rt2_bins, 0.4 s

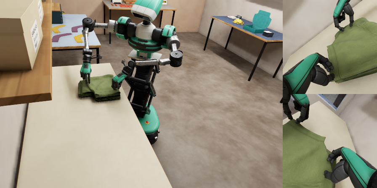R 514 -281 898, 0 0 -100, 92 40 0, 31, tips 15 24 124, 24 70 125, 6 70 125, -10 40 66, -22 39 60. L 504 -38 896, 0 0 -100, -77 64 0, 10, tips 15 -34 124, 23 -59 126, 6 -59 125, -10 -40 66, -21 -39 60. Base. Camera 1709 512 1748, -80 -23 -56, -34 94 9

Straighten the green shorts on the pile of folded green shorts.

0 128 128 117 128 128 130 172 128 128 128 128 128 128 128 128 128 128 128 128 128 128 128 127 130 116 128 128 128 228 128 128 128 128 128 128 128 128 128 128 128 128 128 128 128 128 128 128
